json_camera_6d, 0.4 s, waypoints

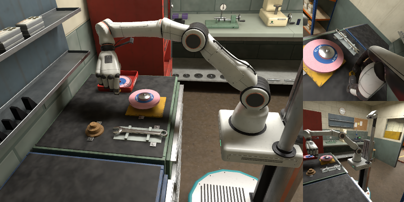R -165 -44 1101, 4 82 58, 9 57 -81, 4, tips 24 48 154, 26 83 156, 9 64 88, -14 60 80, -31 59 73. Base. Camera 667, -5 -82 -57
{"arm": {"position": [-0.165, -0.044, 1.101], "rotation": [0.995, -0.088, 0.049, 0.091, 0.573, -0.815], "gripper": 0.004, "thumb": [0.024, 0.048, 0.154], "index": [0.026, 0.083, 0.156], "middle": [0.009, 0.064, 0.088], "ring": [-0.014, 0.060, 0.080], "little": [-0.031, 0.059, 0.073]}, "base": [0.000, 0.000, 0.000]}

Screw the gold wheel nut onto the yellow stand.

{"arm": {"position": [-0.112, -0.051, 1.084], "rotation": [0.995, -0.091, 0.043, 0.088, 0.572, -0.815], "gripper": 0.000, "thumb": [0.025, 0.055, 0.152], "index": [0.027, 0.076, 0.154], "middle": [0.009, 0.064, 0.089], "ring": [-0.015, 0.060, 0.079], "little": [-0.030, 0.059, 0.073]}, "base": [0.000, 0.000, 0.000]}
